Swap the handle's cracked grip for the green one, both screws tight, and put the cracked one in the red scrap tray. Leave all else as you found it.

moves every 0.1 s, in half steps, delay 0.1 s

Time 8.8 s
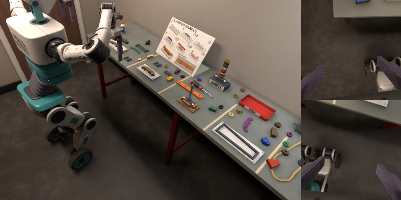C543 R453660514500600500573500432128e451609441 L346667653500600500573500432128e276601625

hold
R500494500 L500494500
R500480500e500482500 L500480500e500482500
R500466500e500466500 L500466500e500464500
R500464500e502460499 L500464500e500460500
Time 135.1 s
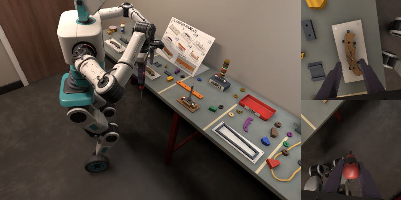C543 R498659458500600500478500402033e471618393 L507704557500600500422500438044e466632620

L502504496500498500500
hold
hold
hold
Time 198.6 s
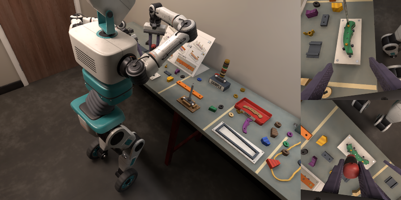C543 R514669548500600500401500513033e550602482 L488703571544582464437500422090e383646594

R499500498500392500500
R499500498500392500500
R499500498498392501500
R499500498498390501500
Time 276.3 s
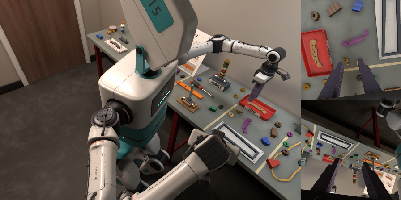C543 R564640356534571562413500549056e481627285 L647678451500600500423500436036e597629505

hold
hold
hold
hold
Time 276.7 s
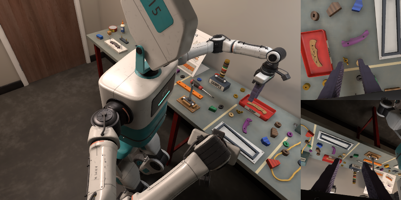C543 R564640356534571562413500549056e481627285 L647678451500600500423500436036e598629505

hold
hold
hold
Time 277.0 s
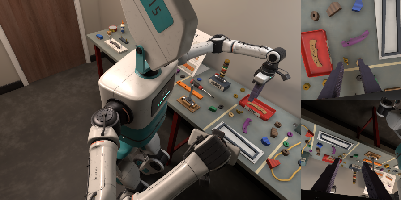C543 R564640356534571562413500549056e481627285 L647678451500600500423500436036e598629505

hold
hold
hold
hold
hold
hold
hold
hold
hold
hold
hold
hold
hold
hold
L499500498
done
